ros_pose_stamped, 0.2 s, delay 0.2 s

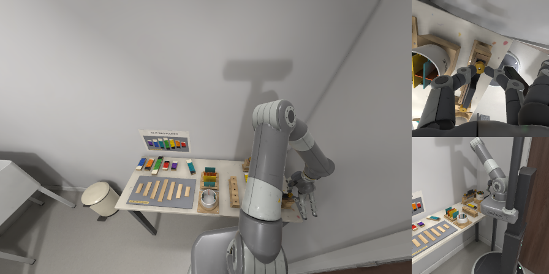R 322 -400 144, 0 0 -100, -100 -9 0, 16, tips 0 -21 176, 30 125 157, 0 19 178, -30 125 157. Base. Camera 22 146 923, 73 -10 -67, -13 -99 0
pose: {position: {x: 0.3219, y: -0.3999, z: 0.1443}, orientation: {x: -0.738, y: 0.674, z: -0.001, w: 0.002}}
gripper: {position: 0.0159}
thumb: {thumb_x: 0.0000, thumb_y: -0.0206, thumb_z: 0.1758}
index: {index_x: 0.0303, index_y: 0.1248, index_z: 0.1568}
middle: {middle_x: 0.0000, middle_y: 0.0186, middle_z: 0.1781}
ring: {ring_x: -0.0303, ring_y: 0.1246, ring_z: 0.1569}
base: {forward: 0.0000, left: 0.0000, turn_left: 0.000}

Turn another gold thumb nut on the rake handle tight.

pose: {position: {x: 0.3225, y: -0.3978, z: 0.1407}, orientation: {x: -0.368, y: 0.930, z: 0.003, w: -0.001}}
gripper: {position: 0.0163}
thumb: {thumb_x: 0.0000, thumb_y: -0.0209, thumb_z: 0.1768}
index: {index_x: 0.0303, index_y: 0.1261, index_z: 0.1562}
middle: {middle_x: 0.0000, middle_y: 0.0183, middle_z: 0.1776}
base: {forward: -0.0001, left: 0.0000, turn_left: 0.000}
